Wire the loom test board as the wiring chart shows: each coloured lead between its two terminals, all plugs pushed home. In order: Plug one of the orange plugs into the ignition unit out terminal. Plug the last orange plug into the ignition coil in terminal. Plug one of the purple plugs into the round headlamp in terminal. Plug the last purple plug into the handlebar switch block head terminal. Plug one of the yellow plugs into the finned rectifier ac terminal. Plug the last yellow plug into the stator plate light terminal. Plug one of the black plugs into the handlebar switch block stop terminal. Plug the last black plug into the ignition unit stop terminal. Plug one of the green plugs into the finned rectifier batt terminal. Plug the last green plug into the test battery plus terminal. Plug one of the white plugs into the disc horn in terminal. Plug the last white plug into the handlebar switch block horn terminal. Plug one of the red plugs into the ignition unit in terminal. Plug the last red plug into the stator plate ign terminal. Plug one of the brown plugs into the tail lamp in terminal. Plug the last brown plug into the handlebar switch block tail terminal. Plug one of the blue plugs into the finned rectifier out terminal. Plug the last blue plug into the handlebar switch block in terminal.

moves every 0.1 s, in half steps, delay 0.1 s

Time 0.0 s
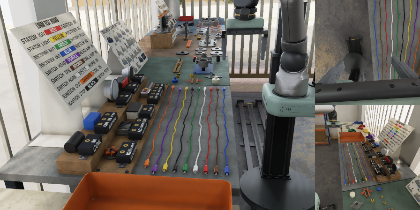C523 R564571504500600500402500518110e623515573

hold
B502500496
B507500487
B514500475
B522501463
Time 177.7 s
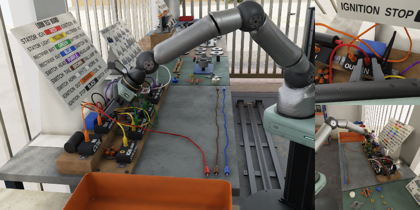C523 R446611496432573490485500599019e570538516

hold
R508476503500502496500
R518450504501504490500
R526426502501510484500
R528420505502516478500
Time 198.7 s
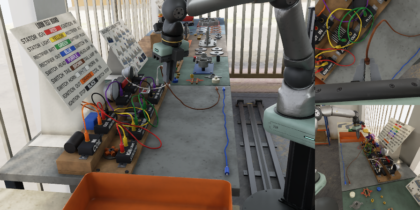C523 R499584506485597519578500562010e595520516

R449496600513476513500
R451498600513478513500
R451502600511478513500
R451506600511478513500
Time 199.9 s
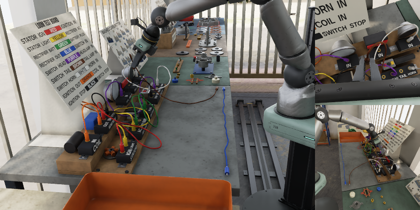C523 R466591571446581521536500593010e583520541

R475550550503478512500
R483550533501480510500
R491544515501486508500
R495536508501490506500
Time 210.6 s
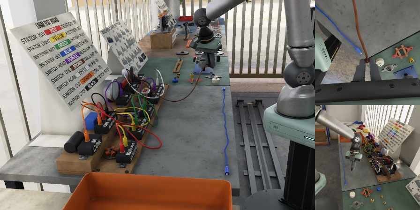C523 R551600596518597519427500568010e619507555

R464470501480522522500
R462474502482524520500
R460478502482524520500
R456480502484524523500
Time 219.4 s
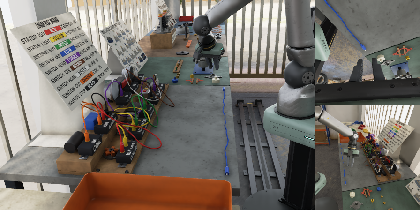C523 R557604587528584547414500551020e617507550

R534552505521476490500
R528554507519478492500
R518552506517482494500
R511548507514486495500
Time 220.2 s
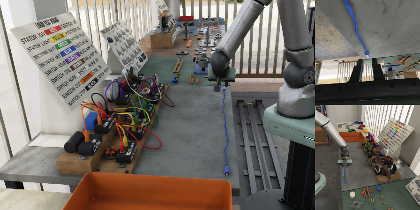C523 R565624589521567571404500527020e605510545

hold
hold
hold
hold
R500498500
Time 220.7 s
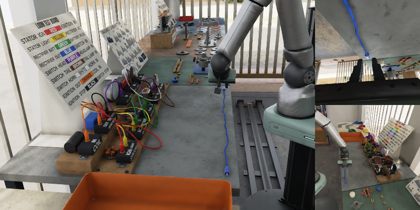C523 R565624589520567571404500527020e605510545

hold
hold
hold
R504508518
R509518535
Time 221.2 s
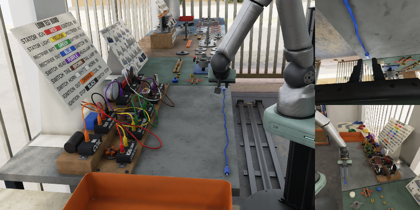C523 R565624590520567571404500527020e605510545

R511524537
R509524531
R506522525500498500500
R504518516
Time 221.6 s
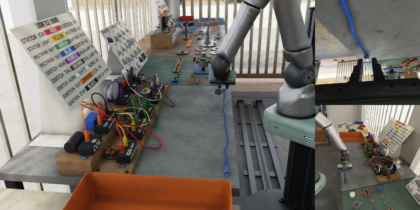C523 R568629597520567571404500527020e600512546

hold
hold
R500500500
hold
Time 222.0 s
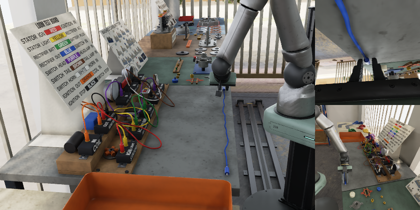C523 R568630599520567572404500526020e599512546

R500500500500500500480
hold
hold
hold
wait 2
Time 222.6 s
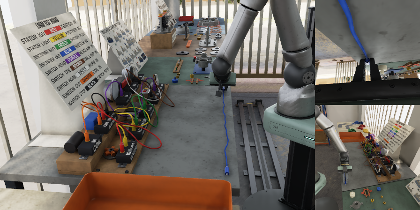C523 R568630599520567572404500526010e599512546

R498480496492504503500
R495458489482506504500
R494440483473508508500
R486432477471512509500
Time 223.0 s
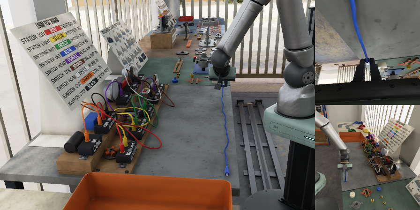C523 R567622597520576562405500530010e612508550

R482432474469514511500
R477436472467514511500
R473440469469516513500
R469444465471518513500
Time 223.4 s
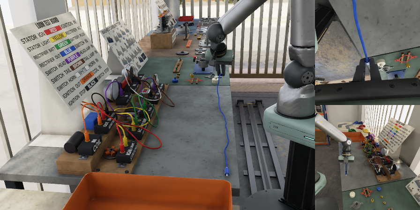C523 R562608590517590540409500541010e627506553

R465450463471518513500
R460456460470518515500
R454462458470520515500
R450466455472520518500
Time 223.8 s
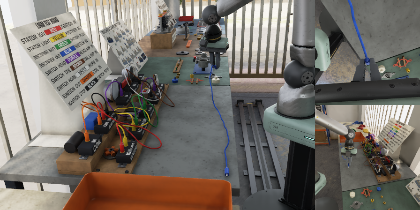C523 R553597581510598516416500554010e629506554

R446470453474520518500
R443472448474522518500
R435478442476522520500
R432480437478522520500
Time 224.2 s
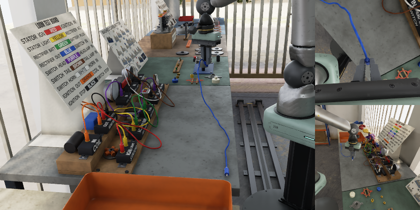C523 R540591570497600497426500567010e626506554

R428484431480522520500
R420488428480524522500
R419490424482524522500
R419494422484522521500
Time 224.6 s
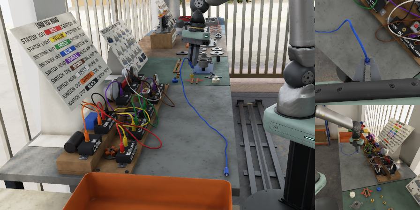C523 R523588554480597484439500579010e621506552

R417500420486522521500
R417504420488522519500
R419506420490520519500
R421508420490520517500
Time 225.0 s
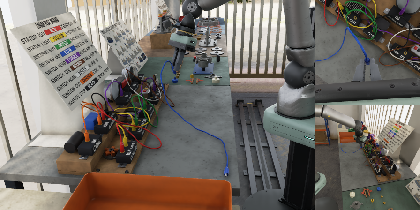C523 R504588537464591480452500588010e612508548

R421514422490520517500
R421522424492520519500
R425532425494522520500
R430540429494522520500
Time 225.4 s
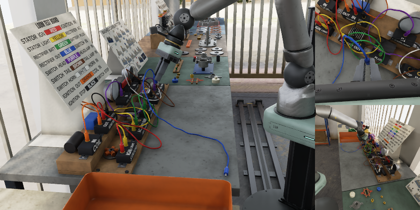C523 R487593520449584482467500594010e601512540

R439552440494522518500
R450560451496520518500
R467562467499516514500
R482560482499514512500
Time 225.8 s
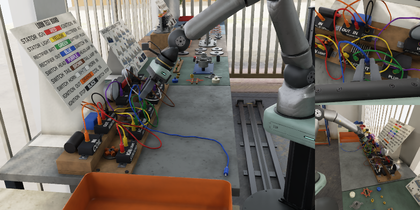C523 R476605509438577488481500598010e592518529

R491548491499510508500
R496536496500506504500
R500520500
hold
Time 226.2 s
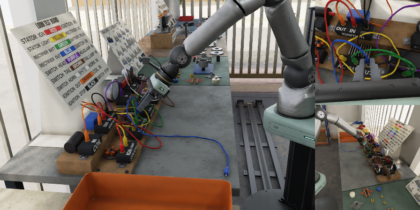C523 R475613508434575491487500599010e589521525

hold
R500500500
hold
hold
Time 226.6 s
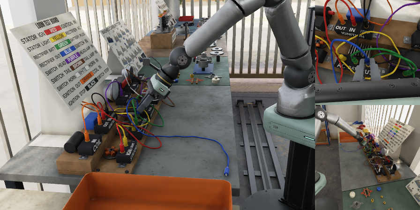C523 R475613508434575491487500599010e589520525

hold
hold
R500510500500500504500
R500518500499500506500
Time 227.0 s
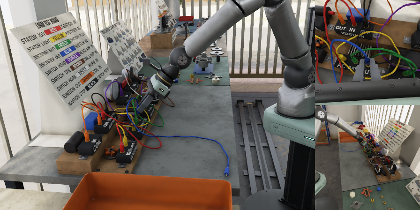C523 R475614508433574491487500599010e589521525

R502518500
R502514500
R500514500
R500514500
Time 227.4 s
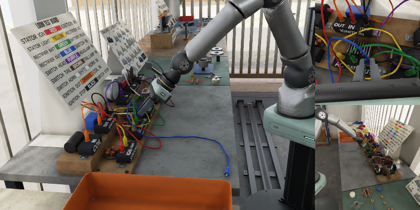C523 R475617508432573491487500599010e587521525

R500514500
R500518500
R500522500
R500526500
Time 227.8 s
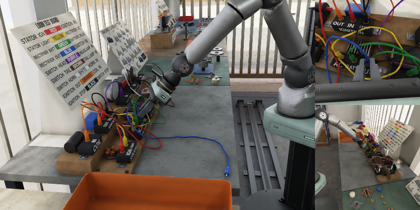C523 R475619508431572490487500599010e586522525

R500526500
hold
hold
hold
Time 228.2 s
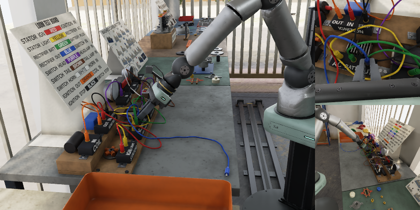C523 R475620508431572490487500599010e586522525

hold
hold
R502508500
R502500500
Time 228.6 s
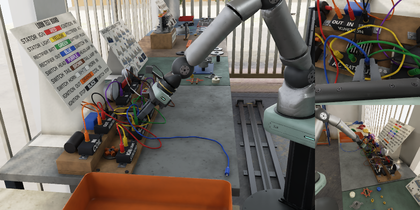C523 R475620508431572490487500599010e586522525

R502498500
hold
hold
R502498500500500500510
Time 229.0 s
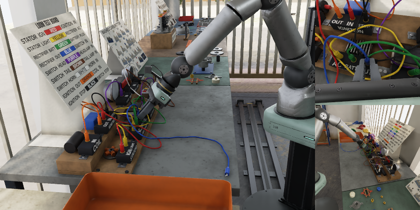C523 R475620508432573491487500599010e586522525

hold
hold
hold
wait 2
R510476501500502496500
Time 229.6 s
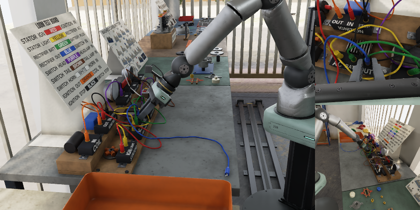C523 R475620508432573491487500599020e586522525

R518448504501504490500
R526426502501510484500
R528420505502518478500
R526424502502524476500
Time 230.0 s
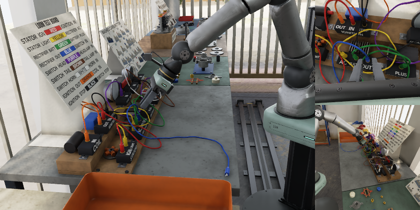C523 R480605508440580496494501600020e596518521

R522434504500528476500
R518448500500528476500
R518456498498528476500
R521466490496530476500
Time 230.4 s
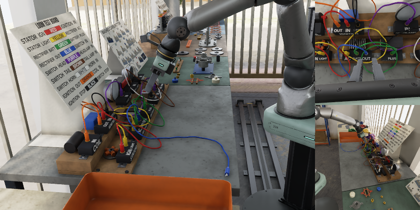C523 R485593508456590506515501599020e598519517

R526476484496530476500
R530484477494530477500
R533488473492530479500
R535492469492528479500
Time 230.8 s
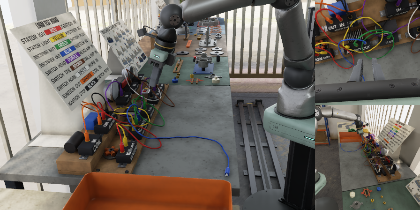C523 R491588504474596510538501592020e595522513

R535498465490528479500
R538500461490530479500
R540502462488530481500
R542506458486528481500
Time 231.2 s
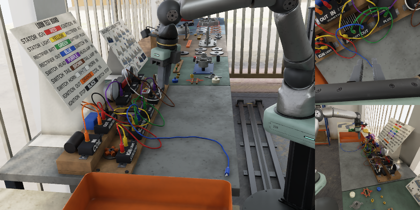C523 R500588495491599506558500581020e594524510

R542506458486528481500
R542508454486528483500
R544510454483530484500
R546510454483530484500
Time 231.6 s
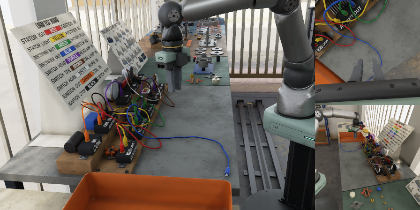C523 R509590485504600495575500566020e595524510

R545512452483530486500
R545514450481528488500
R545512452479528488500
R544514454479530488500
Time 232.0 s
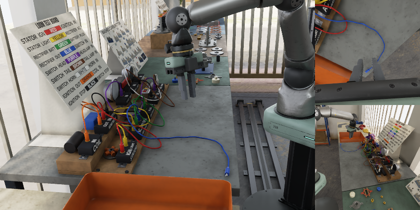C523 R519592475511597479588500548020e599521511

R543518452481530490500
R540520454481528492500
R540522454479528492500
R538524455476530494500
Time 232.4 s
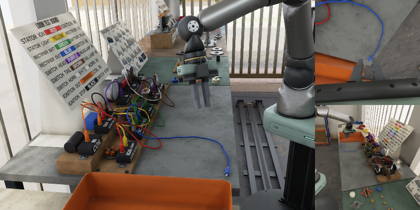C523 R529597464511592462596500527020e605518513

R536528457478530496500
R536532457478528496500e527488511
R532534459476528498500e523490508
R528538460476530500500
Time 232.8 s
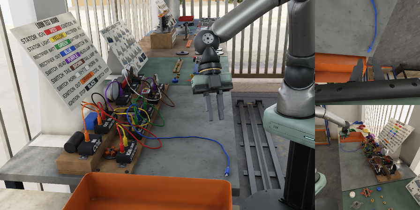C523 R536604454503583445600500504020e611515516

R526542462478530500500
R521548468480528502500
R517550471482524502500
R510548479484520503500
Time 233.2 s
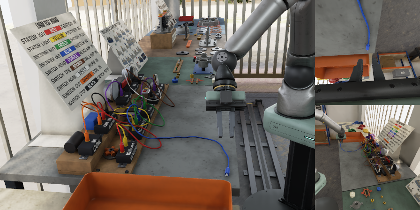C523 R541614447489573433599500483020e612515516

R503544484486518503500
R501538490490514503500
R501530492494510503500
R500516496496506502500
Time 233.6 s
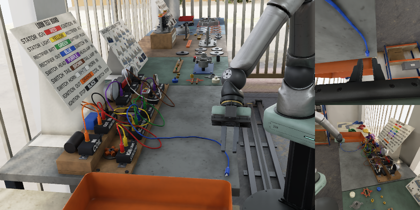C523 R542623444480568429596500473020e610517512

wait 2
R500500500
hold
R497504490
R492514473
